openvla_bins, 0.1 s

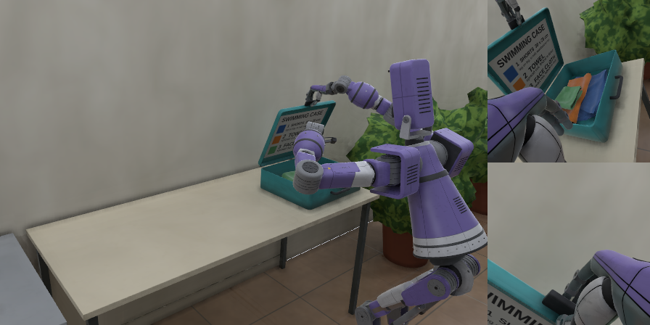R 349 -314 2240, -34 69 64, -55 -69 47, 14, tips 14 32 124, 21 61 126, 4 62 125, -13 62 122. L 304 10 1876, -1 91 42, -10 41 -91, 56, tips 15 -11 125, 21 -83 125, 4 -82 126, -13 -83 122. Base. Camera 922, 3 -94 -33

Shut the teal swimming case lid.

133 132 124 131 128 130 37 128 128 128 128 128 128 128 128 128 128 128 128 128 128 128 128 128 128 149 128 128 128 128 128 128 128 128 128 128 128 128 128 128 128
